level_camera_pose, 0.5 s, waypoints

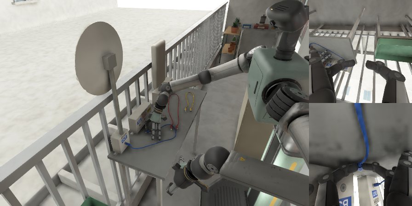R -64 861 965, -41 84 -34, 53 -8 -85, 7, tips 0 -14 129, 23 99 133, 0 11 131, -23 88 140. L 56 697 482, -35 86 38, -55 14 -82, 22, tips 0 21 129, 23 -101 131, 0 -19 131, -23 -103 129. Base. Camera 866, -2 55 84, 100 3 0
R484715491459584466553492415007t500500500i500500500m500500500r500500500 L514674371465586538445514418022t500500500i500500500m500500500r500500500 B500500500

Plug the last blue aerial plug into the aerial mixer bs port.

R488701487454584471543492410000t500518488i500488509m500473478r500494503 Li500498498r500501501
